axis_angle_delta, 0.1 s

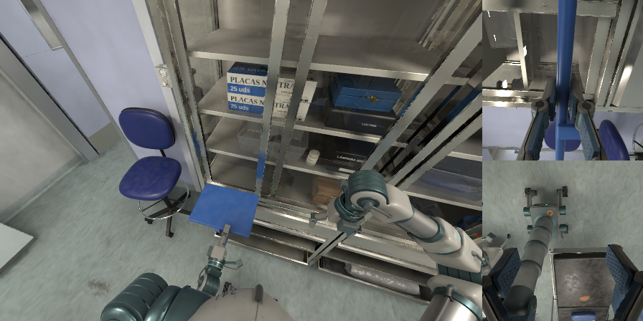R 338 -176 1315, 0 0 -100, 0 -100 0, 96. L 346 172 1054, 100 0 1, 1 -1 -100, 13. Base. Head 16 47. Camera 60 27 1853, 66 19 -73, 27 -96 0

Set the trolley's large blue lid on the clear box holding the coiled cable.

right position: 0.0 -0.1 0.0; rotation: 0.98 -0.02 -0.18 0.1
left position: 0.0 -0.1 0.0; rotation: 0.84 -0.53 0.05 0.3; gripper: 0.0
base: 0.0 -5.5 0.1
